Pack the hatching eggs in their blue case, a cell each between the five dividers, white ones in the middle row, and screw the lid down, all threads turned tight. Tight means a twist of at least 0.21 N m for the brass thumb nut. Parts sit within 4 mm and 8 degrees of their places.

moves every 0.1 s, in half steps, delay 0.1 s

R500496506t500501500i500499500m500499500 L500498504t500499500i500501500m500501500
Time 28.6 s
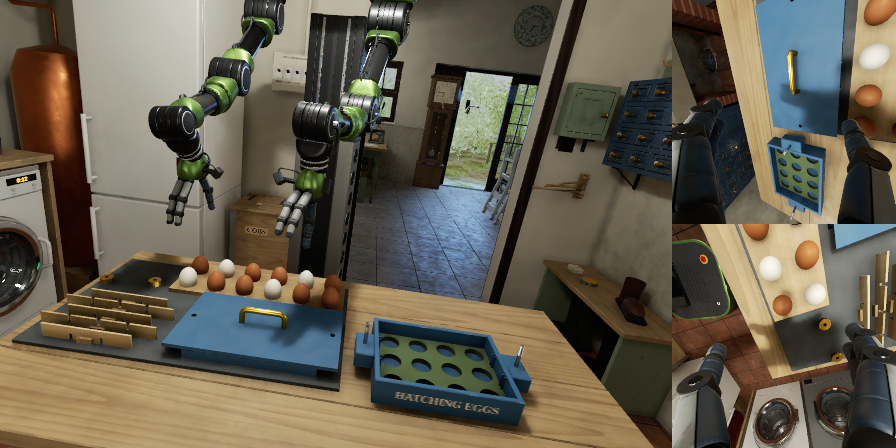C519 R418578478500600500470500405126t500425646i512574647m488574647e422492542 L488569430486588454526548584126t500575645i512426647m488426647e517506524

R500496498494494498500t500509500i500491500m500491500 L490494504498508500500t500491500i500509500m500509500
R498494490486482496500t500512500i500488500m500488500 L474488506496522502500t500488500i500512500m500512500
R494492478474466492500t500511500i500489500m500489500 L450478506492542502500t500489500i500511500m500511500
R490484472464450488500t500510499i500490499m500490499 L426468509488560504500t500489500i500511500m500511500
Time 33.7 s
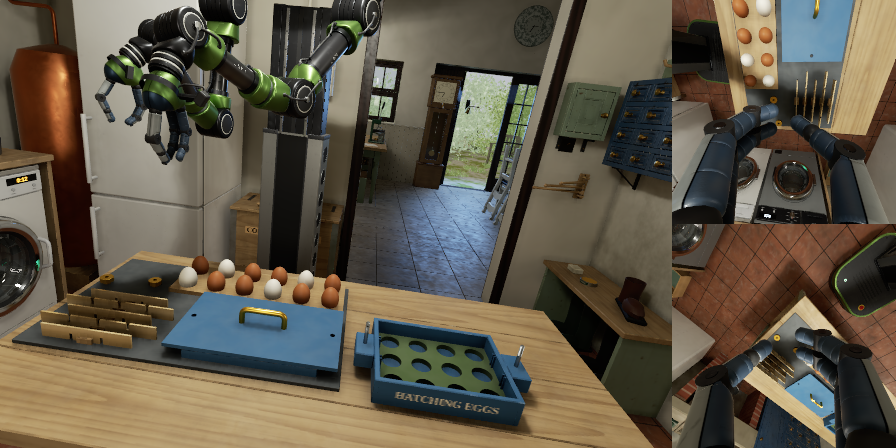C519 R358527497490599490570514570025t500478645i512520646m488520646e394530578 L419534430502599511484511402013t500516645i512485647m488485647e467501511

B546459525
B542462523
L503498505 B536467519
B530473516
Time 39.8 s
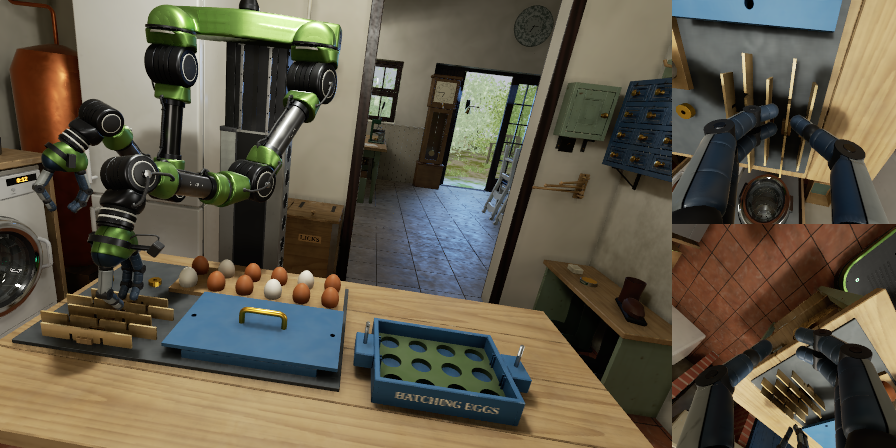C519 R342579468491599489563514576025t500478645i512520646m488520646e370583552 L409601408501599511493511401013t500516645i512485647m488485647e451557494

hold
L491512502500502500500
L481526502
L471538500
L469544500500502500500
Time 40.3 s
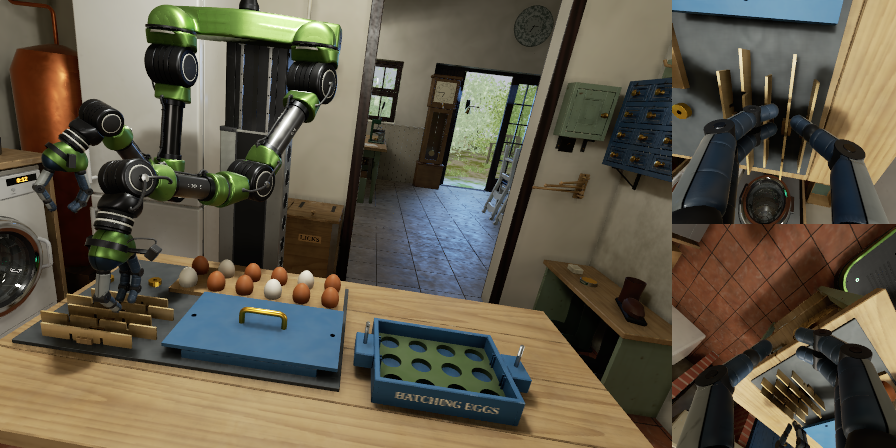C519 R342579468491599489563514576025t500478645i512520646m488520646e370583552 L407604408501599511492511401013t500516645i512485647m488485647e449556494

L475542501
L484540501
L491536502
L498532502
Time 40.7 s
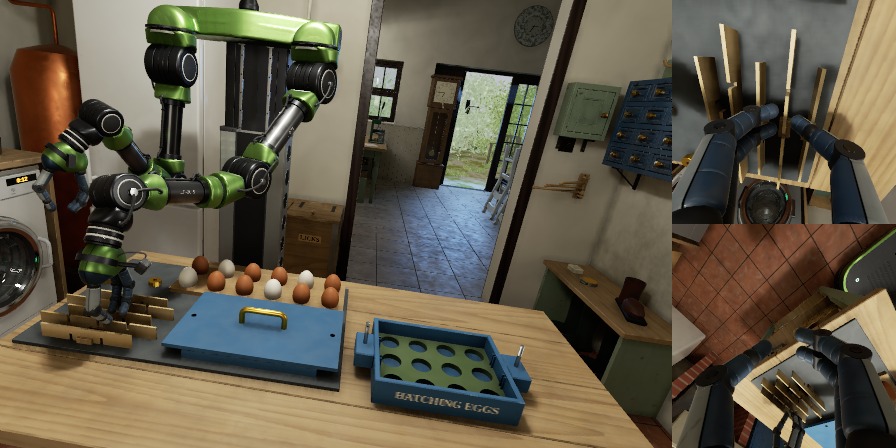C519 R342580468491599489563514576025t500478645i512520646m488520646e370583552 L403611407501599511491511401013t500516645i512485647m488485647e448555494

L502522502
hold
hold
hold
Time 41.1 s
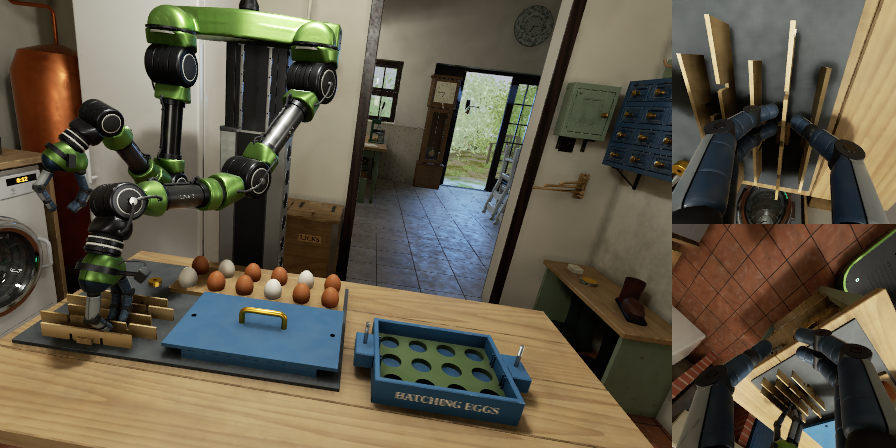C519 R342580468491599489563514576025t500478645i512520646m488520646e370583552 L403614407501599511491511401013t500516645i512485647m488485647e448555494

L502498502
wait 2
L502500502t500495500i500505500m500505500
hold
Lt500495500i500505500m500505500
L502500502t500495500i500505500m500505500
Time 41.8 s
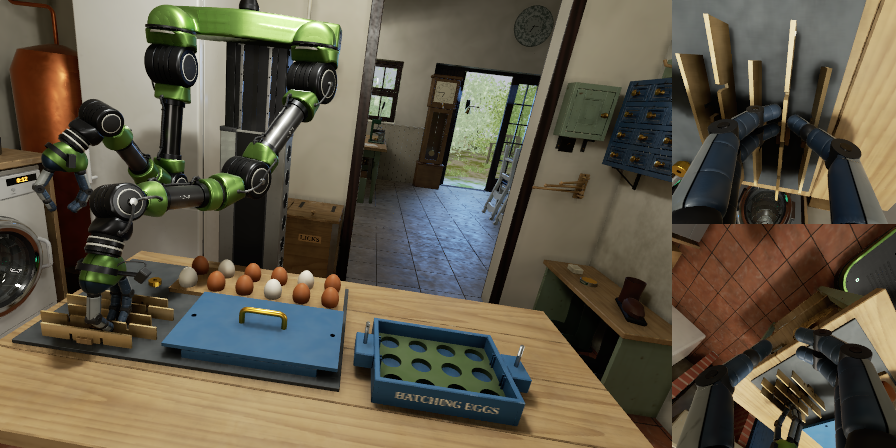C519 R342580468491599489563514576025t500478645i512520646m488520646e370583552 L403615407501599511491511401004t500511646i512490647m488490647e448555494

Lt500495500i500505500m500505500
Lt500499500i500503500m500505500
Lt500494497i500505498m500504498
Lt500488493i500509495m500508495
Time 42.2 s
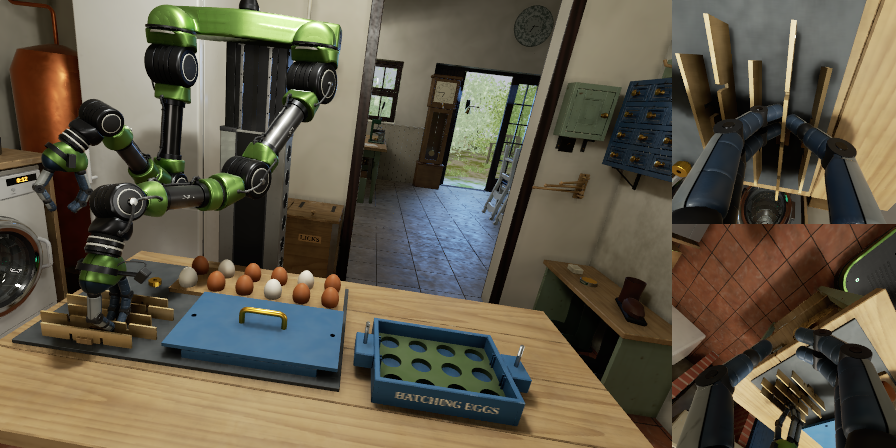C519 R342579468491599489563514576025t500478645i512520646m488520646e370583552 L403615407501599511491511401001t500510646i512492647m488492648e448555494

Lt500484491i500512494m500511494
L502496500t500485492m500512494
L502478500t500486493
L502456502
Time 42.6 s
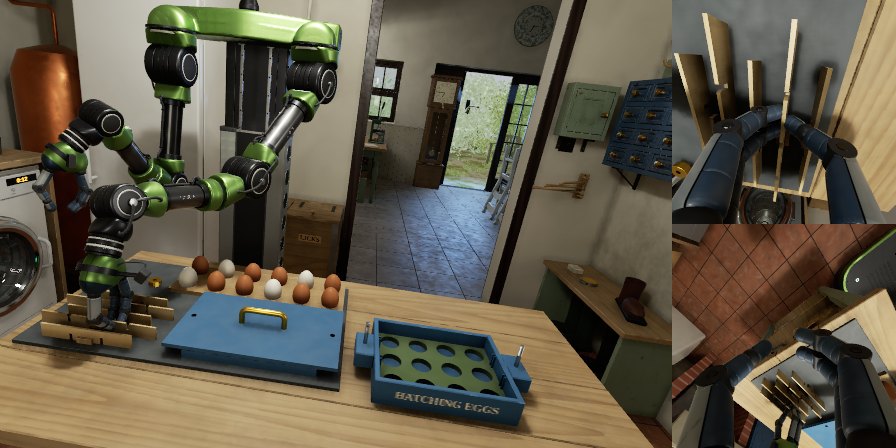C519 R342580468491599489563514576025t500478645i512520646m488520646e370583552 L403614407501599511491511401000t500508644i512492646m488492646e448555494

L502430502
L502412502
L502402502
L502400502
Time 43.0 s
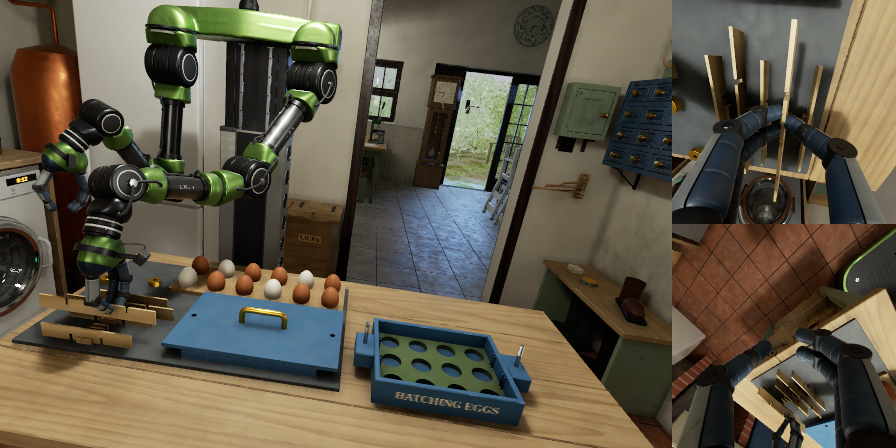C519 R342580468491599489563514576025t500478645i512520646m488520646e370583552 L403602407501599511491511401000t500508644i512492646m488492646e447554493

L502410502
L502428502
L502454502
hold
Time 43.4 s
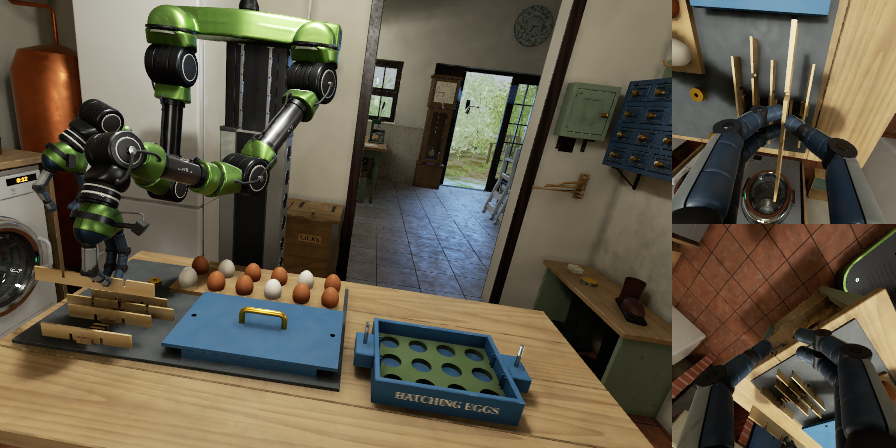C519 R342580468491599489563514576025t500478645i512520646m488520646e370583552 L403589407501599511491511401000t500508644i512492646m488492646e446552492

hold
hold
hold
hold
B500504500
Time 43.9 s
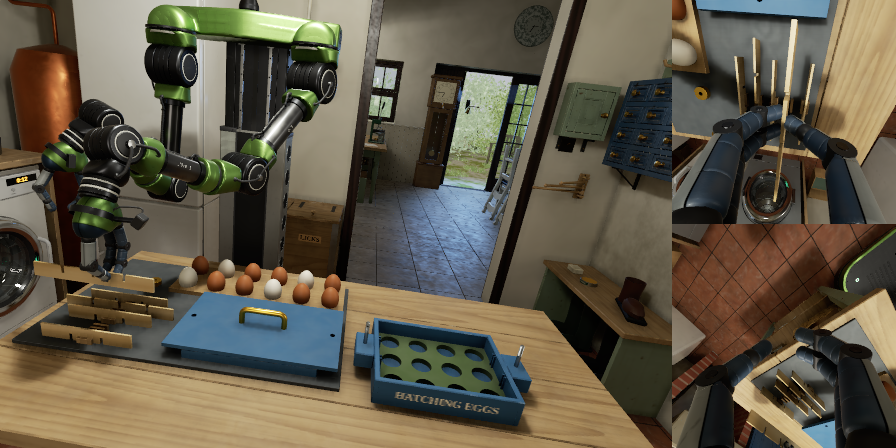C519 R342580468491599489563514576025t500478645i512520646m488520646e370583552 L403588407501599511491511401000t500508644i512492646m488492646e446552491

B500510500
B500517500
Lt500487494i500513494m500513494 B500524500
B500532500
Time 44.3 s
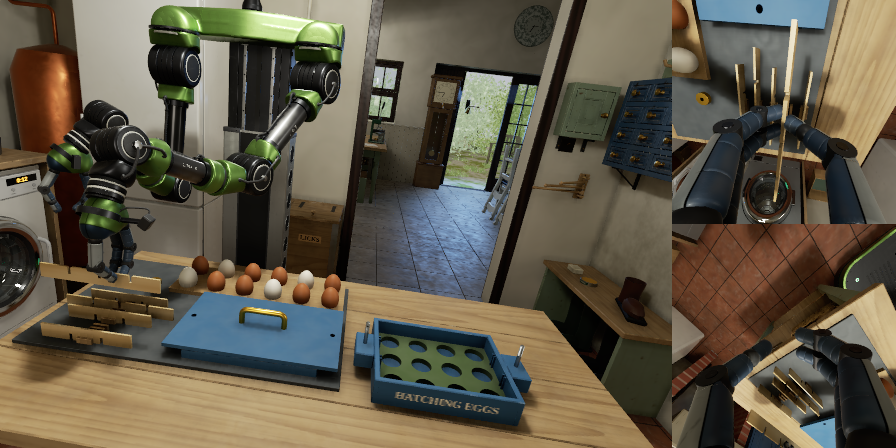C519 R348580468491599489563514576025t500478645i512520646m488520646e377583552 L409588407501599511491511401000t500508644i512492646m488492646e453552491

B500538499
B500544499
B500549500
B500554500
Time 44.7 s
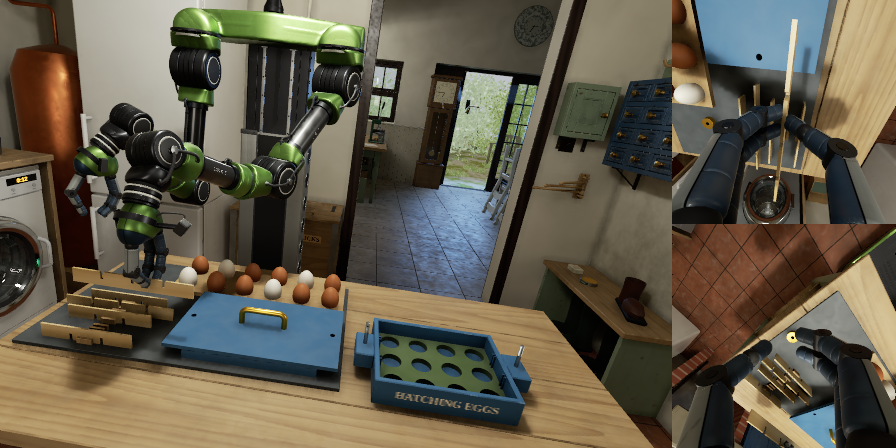C519 R367580466491599489563514576025t500478645i512520646m488520646e395583550 L428588405501599511491511401000t500508645i512492646m488492646e471552489

B500559499
B500563499
B501567499
B501569500
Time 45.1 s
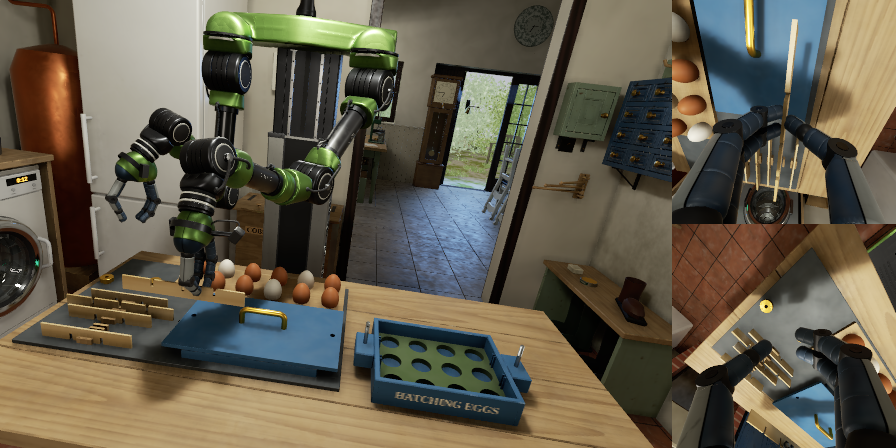C519 R393579463491599489564514576025t500478645i512520646m488520646e422583547 L454588402501599511491511401000t500508645i512492646m488492646e498552486

B500571500
B500572499
B500573499
B500573499
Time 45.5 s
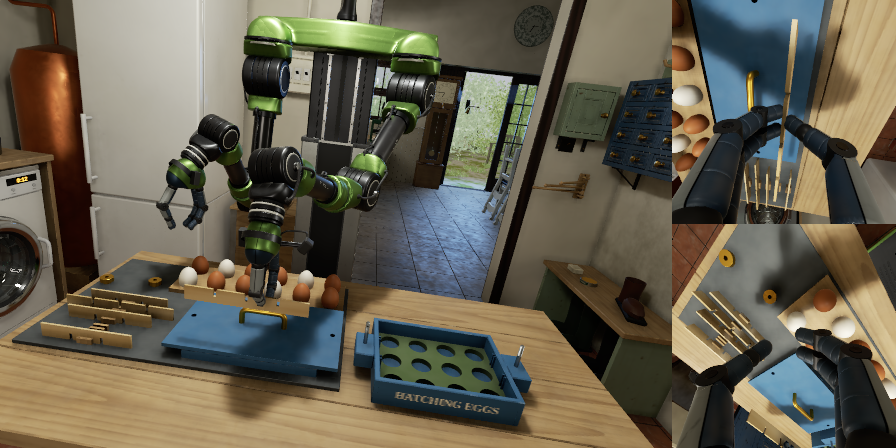C519 R424580460491599489564514576025t500478645i512520646m488520646e453583544 L485588399501599511491511401000t500508645i512492646m488492646e528552483

B500572499
B500570499
B500568500
B500565500
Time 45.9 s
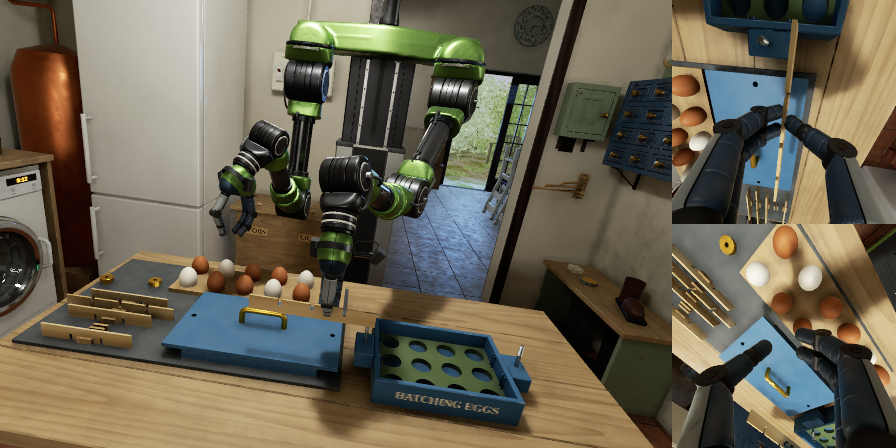C519 R454579457491599490564514576025t500478645i512520646m488520646e483583541 L515588396501599511491511401000t500508645i512492646m488492646e559552480

B500561499
L500498502 B500557499
B500552500
B500547500
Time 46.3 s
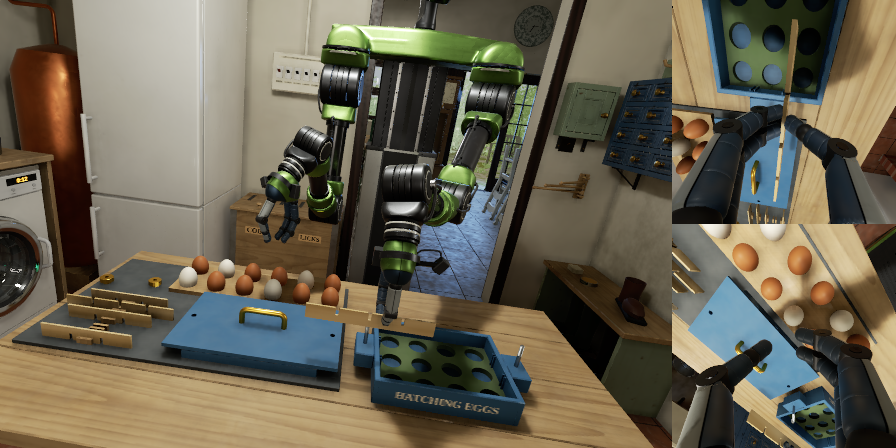C519 R476579455491599490564514576025t500478645i512520646m488520646e502583539 L537588394501599511490511401000t500508645i512492646m488492646e578552478

B501541500
B501535499
B500528499
B500521500
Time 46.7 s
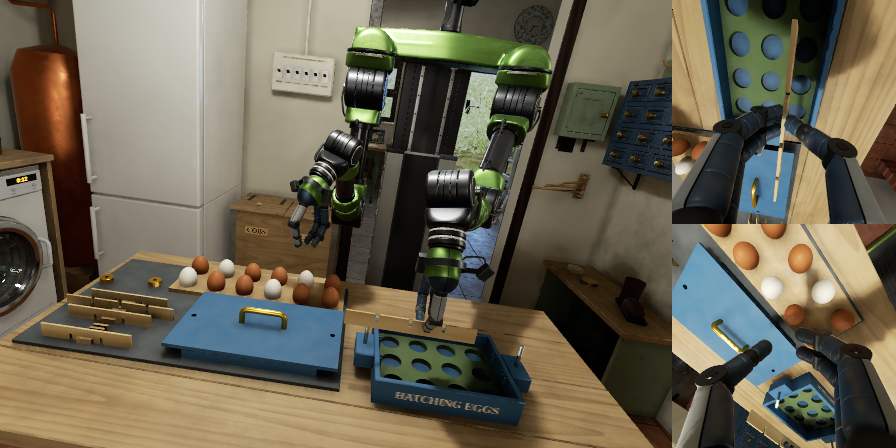C519 R495579453490599490564514575025t500478645i512520646m488520646e523583537 L555588391501599511490511401000t500508645i512492646m488492646e599552475

B500513500
B500506500
hold
hold
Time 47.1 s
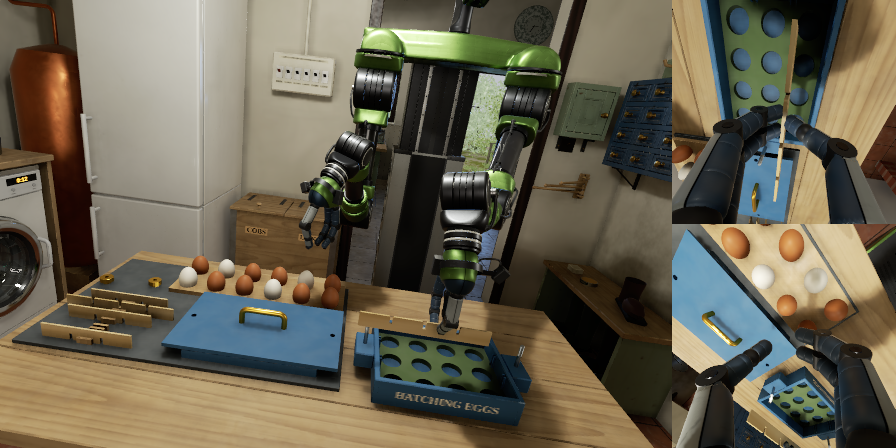C519 R498579453491599490564514576025t500478645i512520646m488520646e527583537 L558588391501599511490511401000t500508645i512492646m488492646e602552475

hold
hold
hold
L522504504500500498500
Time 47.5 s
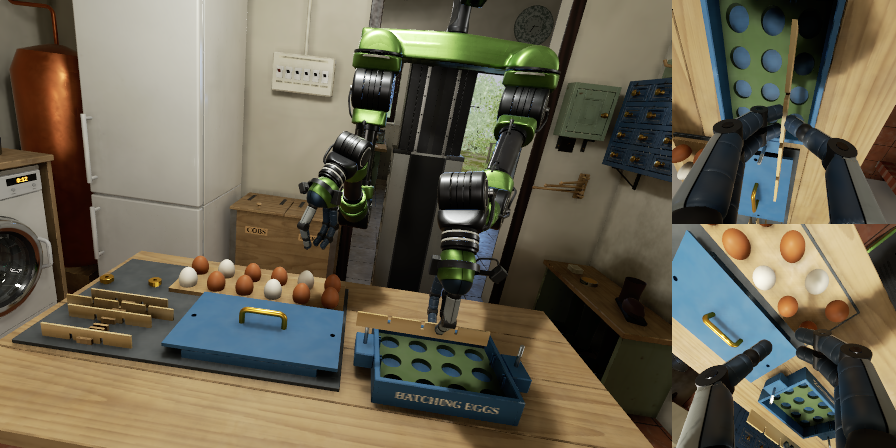C519 R497580453491599490564514576025t500478645i512520646m488520646e527583537 L558588391501599511490511401000t500508645i512492646m488492646e602552475

L541510508
L565522510499500494500
L577532513499500494500
L571540509499500494500
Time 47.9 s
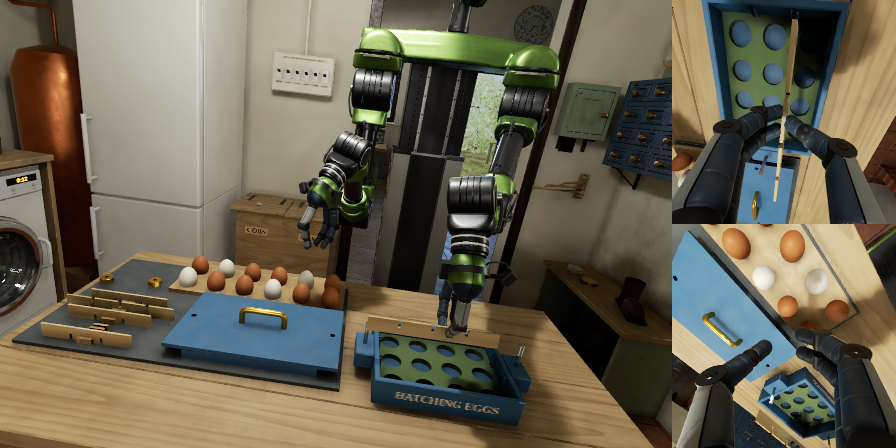C519 R497580453491599490564514576025t500478645i512520646m488520646e527583537 L565590392503599511490511401000t500508645i512492646m488492646e605554476

L555544508499502496500
L533544506
L516538503
L506526503
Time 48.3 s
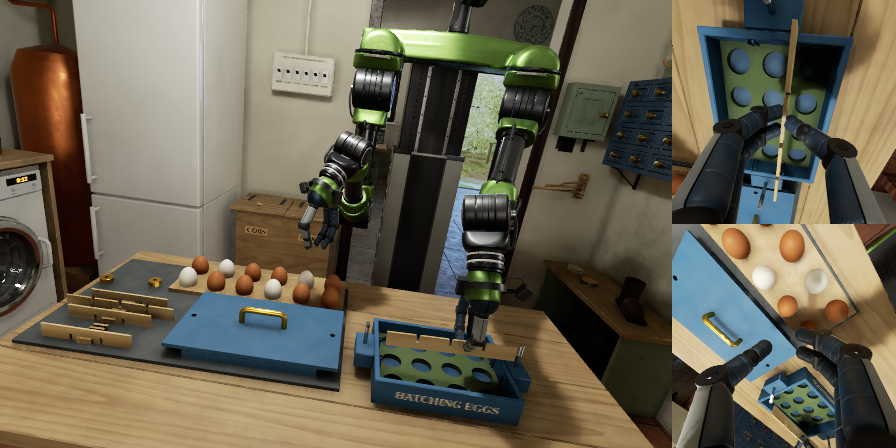C519 R498579453491599490564514576025t500478645i512520646m488520646e527583537 L573599393506599510490511401000t500508645i512492646m488492646e610560480

L502512502
hold
hold
hold
hold
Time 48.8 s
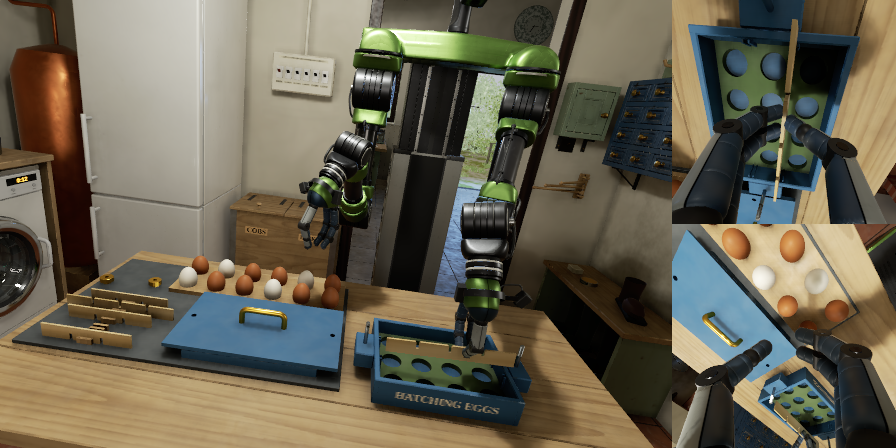C519 R498580453491599490564514576025t500478645i512520646m488520646e527583537 L573600393506599510490511401000t500508645i512492646m488492646e610561481

hold
L494504499
L489510496t500488495
L489510496
L494508499
hold
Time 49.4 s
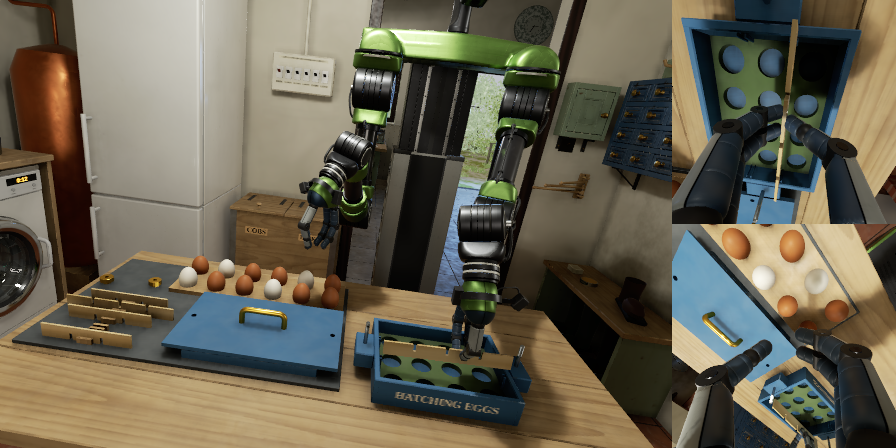C519 R498580453491599490564514576025t500478645i512520646m488520646e527583537 L572602392506599510490511401000t500508645i512493646m488493646e610560480

L502504502
L502506502
L500508502
L498508502
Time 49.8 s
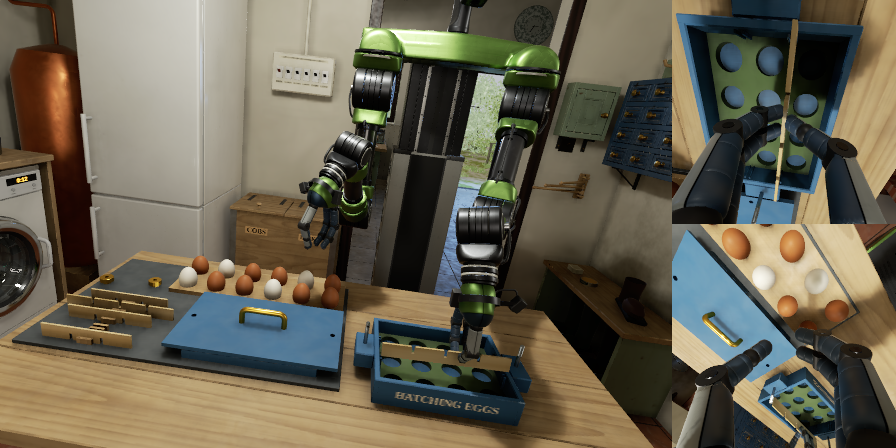C519 R498579453491599490564514576025t500478645i512520646m488520646e527583537 L572603393506599510490511401000t500508645i512493646m488493646e610560480

L496508501
L497508504
L499508508
L499508508
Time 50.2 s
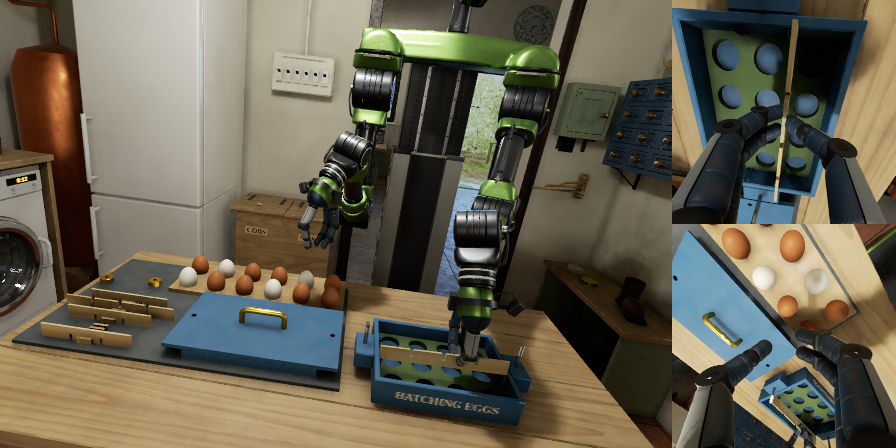C519 R498580453491599490564514576025t500478645i512520646m488520646e527583537 L571605393506599510490511401000t500508645i512493646m488493646e609560480

L499506506
L499506504
L498508502
L498512502
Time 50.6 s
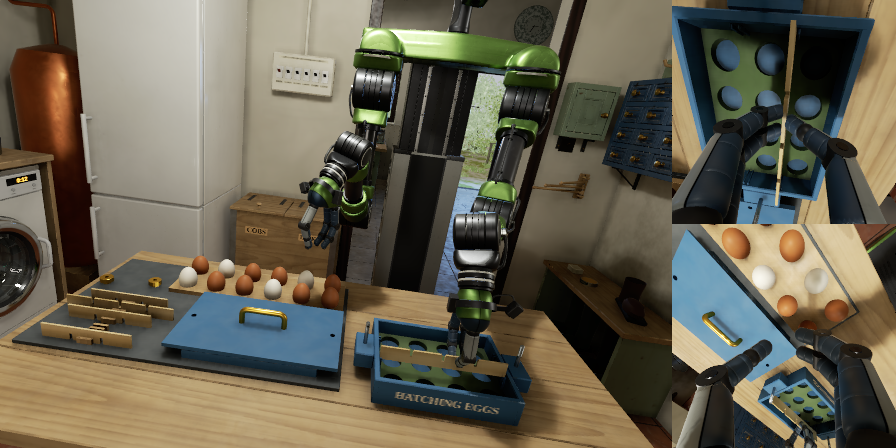C519 R498579453491599490564514576025t500478645i512520646m488520646e527583537 L571606393506599510490511401000t500508645i512493646m488493646e610561481

L498512502
hold
L499504504
hold
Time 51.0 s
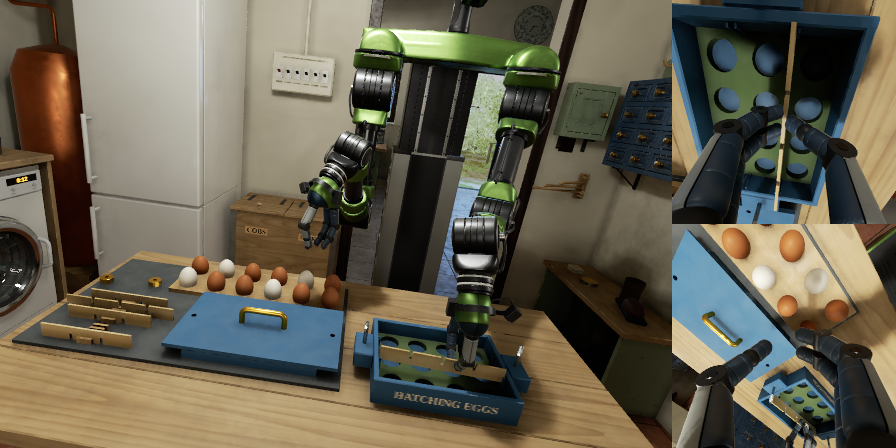C519 R498579453491599490564514576025t500478645i512520646m488520646e527583537 L571608393506599510490511401000t500508645i512493646m488493646e610561481

hold
hold
L500508502500498502500
L502516500501496506500
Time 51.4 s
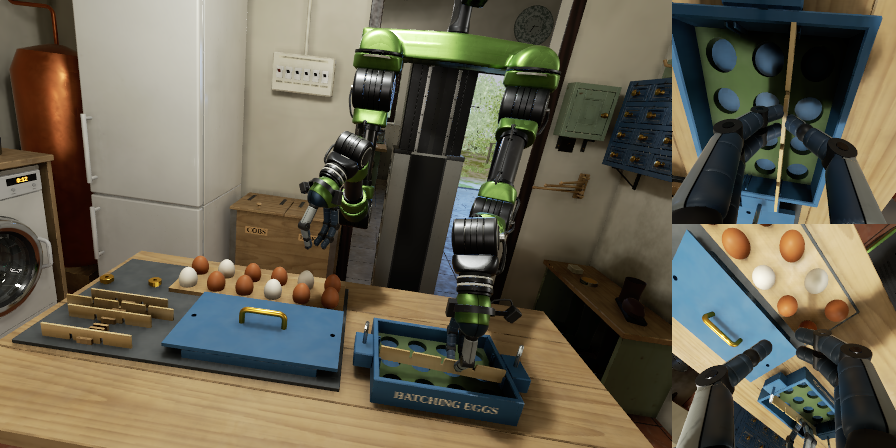C519 R498579453491599490564514576025t500478645i512520646m488520646e527583537 L571608393506599510490511401000t500509645i512493646m488493646e610561481

L502522500500496508500
L502522498500498508500
L502516500
hold
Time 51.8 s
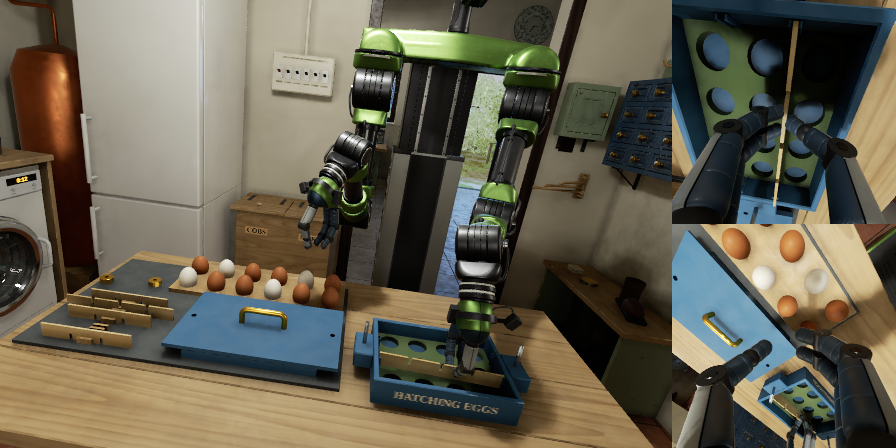C519 R498579453491599490564514576025t500478645i512520646m488520646e527583537 L571612393501599511491511401000t500509645i512493646m488493646e611561481

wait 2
Lt500493497i500507497m500506497
Lt500499500i500501500m500501500
Lt500502500i500499500m500499500
L504496503t500503500i500498500m500498500
L504476503t500504500i500497500m500497500
L502452502t500505500i500495500m500495500
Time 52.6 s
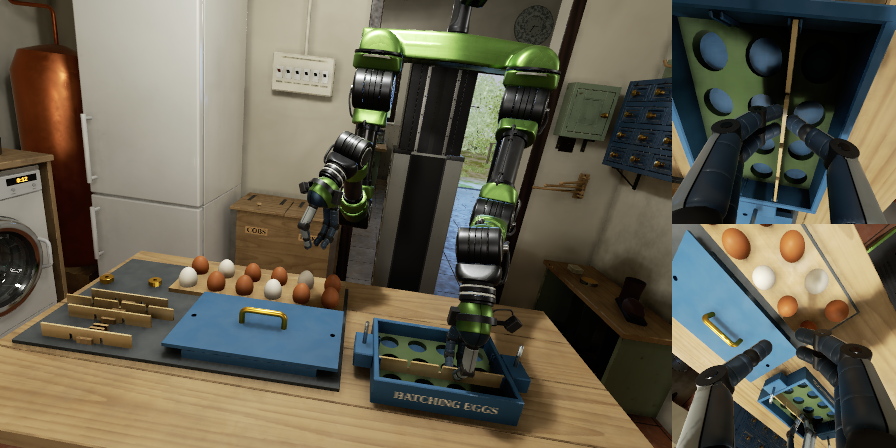C519 R498580453491599490564514576025t500478645i512520646m488520646e527583537 L571611393501599511491511401004t500512645i512490647m488490647e611562481

L500422500i500495500
L500404502
L502404502
L502418502m500499500
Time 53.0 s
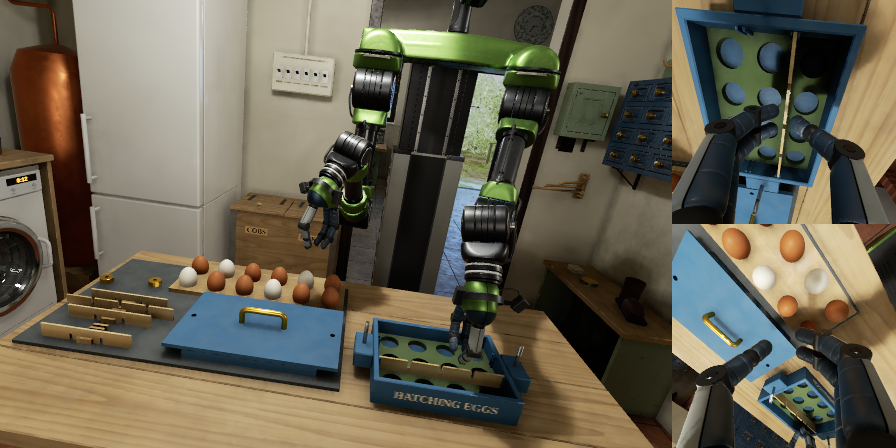C519 R498579453491599490564514576025t500478645i512520646m488520646e527583537 L571598393501599510491510401013t500515645i512486647m488486647e610560480

L502446502
hold
hold
hold
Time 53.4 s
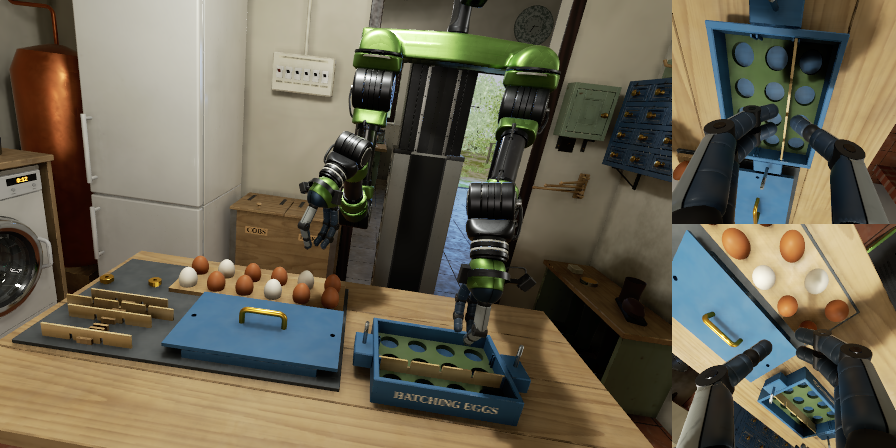C519 R498580453491599490564514576025t500478645i512520646m488520646e527583537 L571591393501599511491511401013t500516645i512485647m488485647e610559478

hold
hold
B500496499
B500489497
B501481496
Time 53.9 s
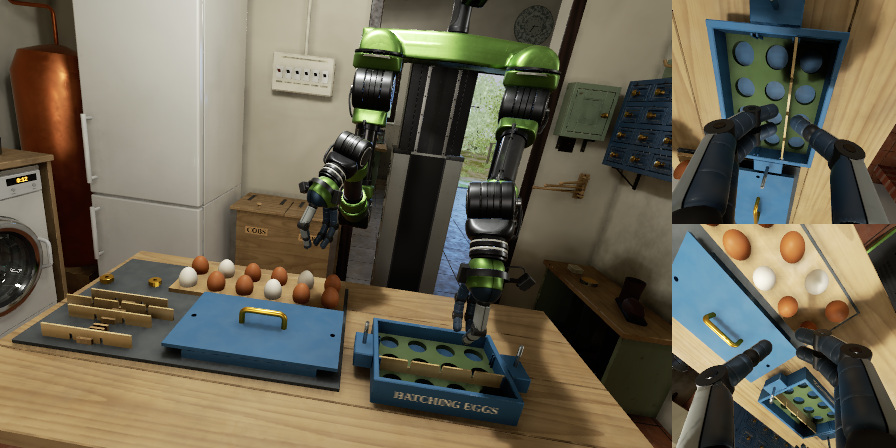C519 R496579453490599490564514575025t500478645i512520646m488520646e525583537 L570591393501599511491511401013t500516645i512485647m488485647e607559479

B501473494
B501465492
B502459490
B502453489
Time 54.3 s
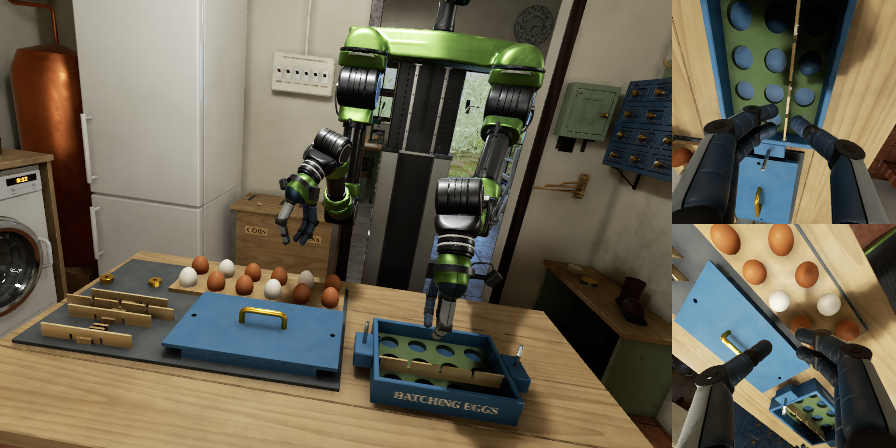C519 R479579456490599490566514574025t500478645i512520646m488520646e510583539 L551591395501599511488511401013t500516645i512485647m488485647e591559479

B502447488
B501443487
B502439486
B502436485
